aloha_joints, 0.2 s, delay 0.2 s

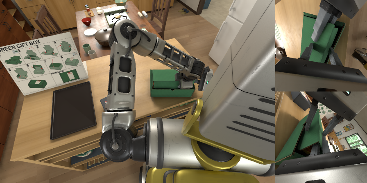R joints 29 48 -43 109 123 -35 -139, 443 -55 115, 26 96 -13, 35 3 93, 9. L joints 120 4 -117 110 83 -65 20, 421 -20 115, 47 3 -88, -88 -6 -47, 53. Torso joints 395. Base. Camera -43 149 662, 58 8 -81, 7 -100 -5
[2.098, 0.071, -2.048, 1.919, 1.443, -1.140, 0.356, 0.48, 0.514, 0.844, -0.753, 1.897, 2.139, -0.612, -2.423, 0.08, 0.395, 0.000, 0.000, 0.000]

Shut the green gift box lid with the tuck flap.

[2.074, 0.097, -2.015, 1.886, 1.549, -1.149, 0.258, 0.58, 0.509, 0.841, -0.747, 1.894, 2.150, -0.622, -2.433, 0.00, 0.395, 0.000, 0.000, 0.000]
